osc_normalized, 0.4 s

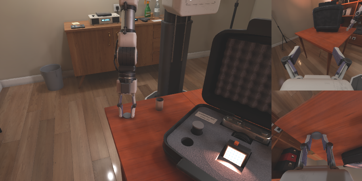R 582 -591 18, 28 -12 -95, 41 91 0, 33. L 473 338 185, 71 -70 -7, -71 -70 -12, 96. Camera 1151 -743 480, -81 27 -52, 32 95 -1

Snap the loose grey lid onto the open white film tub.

[0.000, 0.068, 0.249, 0.001, 0.003, 0.203, 1.00, 0.003, -0.001, -0.001, 0.000, 0.000, 0.000, -1.00]
